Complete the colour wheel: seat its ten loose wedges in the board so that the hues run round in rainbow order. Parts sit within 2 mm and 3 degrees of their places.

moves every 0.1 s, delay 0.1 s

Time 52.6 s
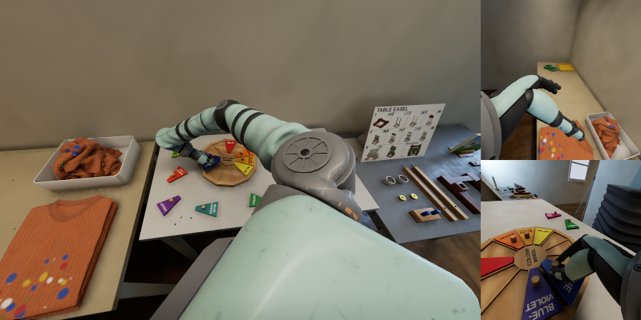C552 R471645359543580541566503425004t513527604i513549605m506537556e494572343 L371519245483561577597495525081t513510603i518411604m503411605e394522150 E446550

R503504501
R504502501
R504500501501500498500
R503501500502500495500
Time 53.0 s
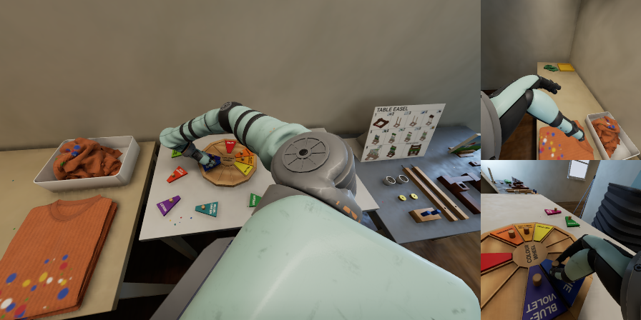C552 R473647360542582539565503424004t513527604i513549605m506537556e496574343 L371519245483561577597495525081t513510603i518411604m503411605e394522150 E446550

R500502499503500493500
R499503498504499493500
R499502498504499494500
R500501499
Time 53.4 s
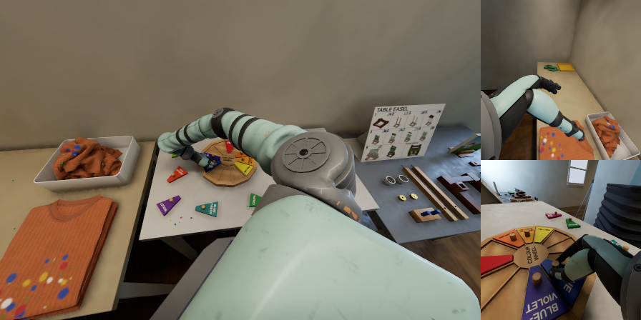C552 R473649359549576543566500425004t513527604i513549605m506537556e491576340 L371519245483561577597495525081t513510603i518411604m503411605e394522150 E446550

hold
hold
hold
Rt501505499i501495499m500500499
R501498500499500501500t500502500i500498500
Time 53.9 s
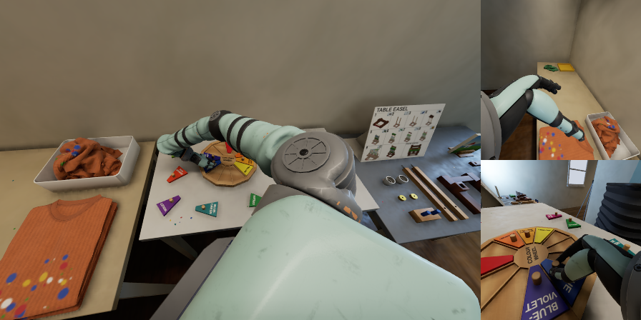C552 R472649359550574544566500425004t513527604i513549605m506537556e489577338 L371519245483561577597495525081t513510603i518411604m503411605e394522150 E446550

Rt500499500i500501500m500500501
R501499500499500501500t500499500m500500501
R501499500499500501500t500498500i500502500
R501498499499500501500t500497500i500502500
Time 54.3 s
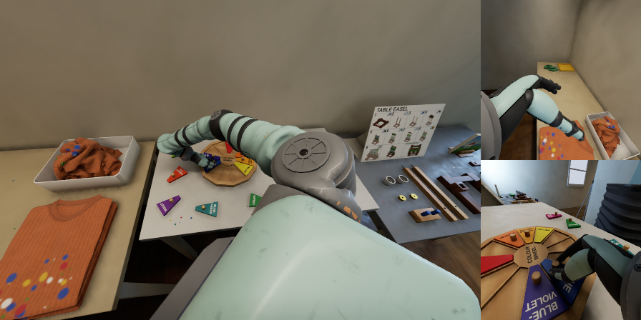C552 R472649359550575543566499425005t513526604i513551606m506537556e490577339 L371519245483561577597495525081t513510603i518411604m503411605e394522150 E446550

R502497499499500502500t500494500i500507500m500500501
R502496500t500492500i500510500m500500502
R501490500t500494500
R502483499m499500504
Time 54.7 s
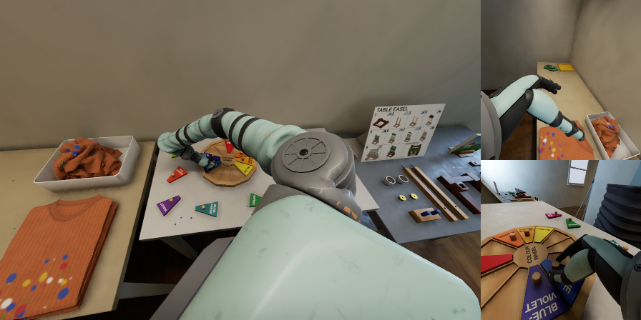C552 R472648359548577542566500425014t513521604i513557606m506537557e491576340 L371519245483561577597495525081t513510603i518411604m503411605e394522150 E446550

R508480496m499500504
R517482491500499499500
R530489484500498499500m500500502
R541495479501497499500
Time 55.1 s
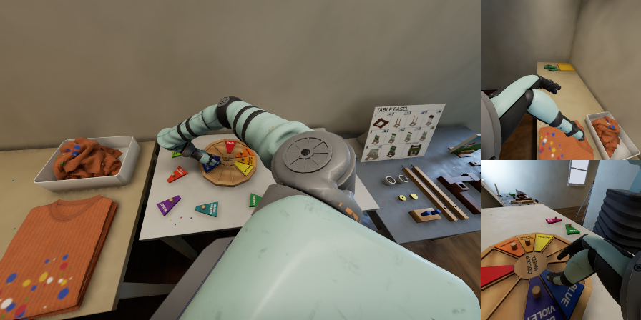C552 R476641357548577543567500426019t513517604i513562606m505537561e496569345 L371519245483561577597495525081t513510603i518411604m503411605e394522150 E446550

R548498475501496498500
R552500473501496498500
R553500473501496498500
R553499472501496498500e535500505
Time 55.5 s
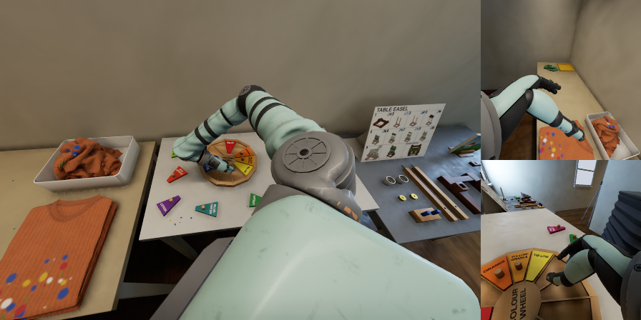C552 R495640347546575548572501430020t513517604i513562606m505536562e512564351 L371519245483561577597495525081t513510603i518411604m503411605e394522150 E446550

R552499472501496498500
R552500472502496498500
R553500472502496498500
R553500472501496498500
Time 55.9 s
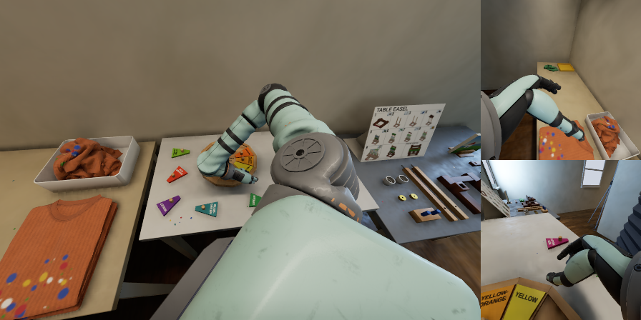C552 R517640335544573553577501436020t513517604i513562606m505536562e526564353 L371519245483561577597495525081t513510603i518411604m503411605e394522150 E446550

R552500472501496498500
R551501473501496498500
R543508477501496498500e522516493
R534514482501497499500e517519492
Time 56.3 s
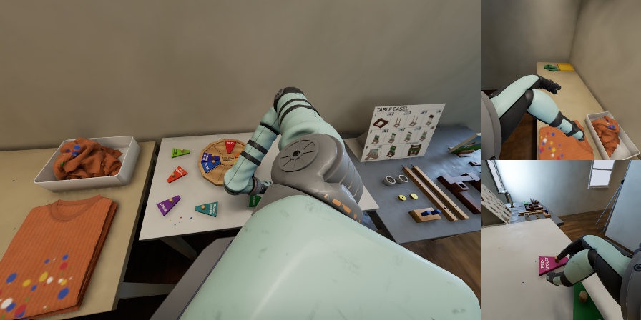C552 R540641324541571557581500441020t513517604i513562606m505536562e538566352 L371519245483561577597495525081t513510603i518411604m503411605e394522150 E446550

R521515489
R510513494
R503507497500500500500
hold
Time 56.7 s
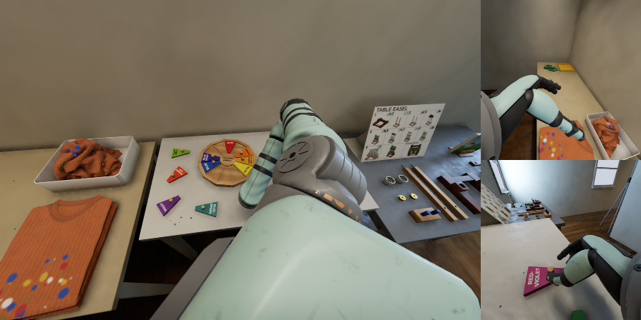C552 R549648318540570559583500444020t513517604i513562606m505536562e542573349 L371519245483561577597495525081t513510603i518411604m503411605e393522150 E446550

hold
hold
R504505503t500503500i499496500
R506511506t500505500i499494500
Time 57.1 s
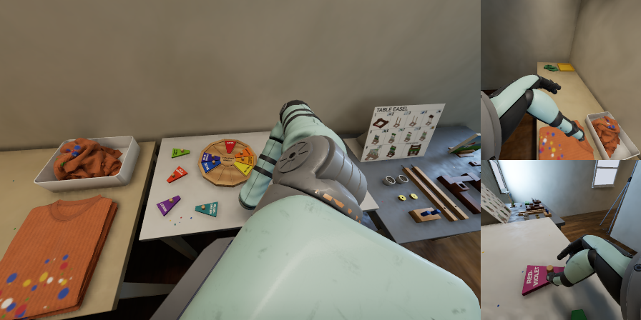C552 R550648318540569559583500444020t513517604i513562606m505536562e543574349 L371519245483561577597495525081t513510603i518411604m503411605e394522150 E446550

R505510506t500505500i500494500
R504507505t500504500i500493499
R502504503t500504500i501493500
Rt500504500i501494500
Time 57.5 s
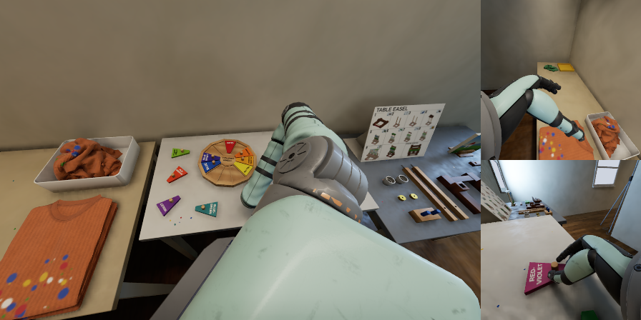C552 R552653321541569559583500443011t513522604i513555606m505536562e544575348 L371519245483561577597495525081t513510603i518411604m503411605e393522150 E446550

Rt500504500i501495500
Rt500504500i501494500
Rt500502500i500495500
Rt500504499i500495498m500500499
